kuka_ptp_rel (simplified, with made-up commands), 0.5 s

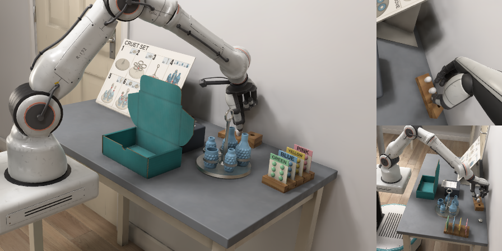R joints 20 32 88 39 41 -109, 765 -146 868, 20 -17 -96, 78 62 6, 36, tips 21 38 177, 33 95 178, 9 95 178, -14 57 94, -30 56 85. Torso joints 426. Base. Camera -476 -986 1388, 71 62 -35, 68 -73 8

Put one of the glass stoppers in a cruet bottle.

PTP_REL {A1 0.12, A2 1.39, A3 0.72, A4 2.83, A5 -1.45, A6 -2.63}
GRIP(35.7)
